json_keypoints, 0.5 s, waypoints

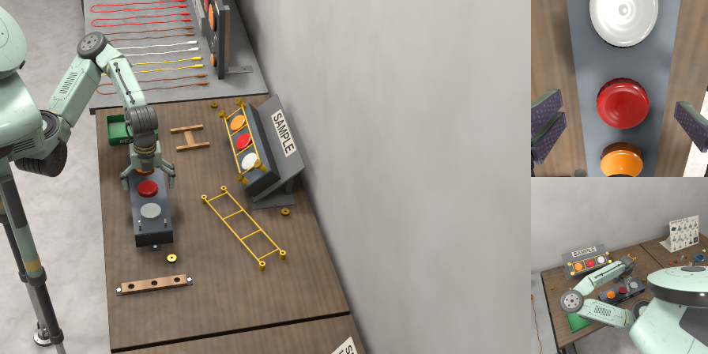R 468 -159 76, 0 0 -100, -94 35 0, 116. Base. Camera -49 -1414 1423, 43 58 -70, 83 -55 6
{"arm": {"points": [468.2, -158.5, 196.4, 531.7, -182.6, 76.4, 404.8, -134.7, 76.3]}, "base": [0.0, 0.0, 0.000]}

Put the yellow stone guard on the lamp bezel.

{"arm": {"points": [532.3, -236.5, 222.5, 588.2, -249.0, 102.3, 475.2, -224.5, 102.8]}, "base": [0.1, 0.2, 0.000]}
